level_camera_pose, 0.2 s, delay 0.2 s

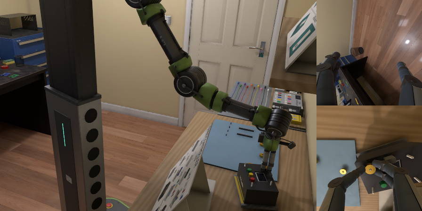R 444 671 950, -1 100 -1, -29 -1 -96, 15, tips 0 -16 144, 12 15 146, -12 18 146. L -613 702 1833, 5 74 67, -12 67 -73, 126, tips 0 75 145, 12 -74 147, -12 -74 147. Base. Camera 1620, 1 41 91, 100 -3 0
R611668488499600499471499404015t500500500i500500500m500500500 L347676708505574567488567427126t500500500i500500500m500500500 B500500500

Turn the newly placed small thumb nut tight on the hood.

R611668487500600500406500466000t500509497i500495499m500490497 L347676708505574567489567427126
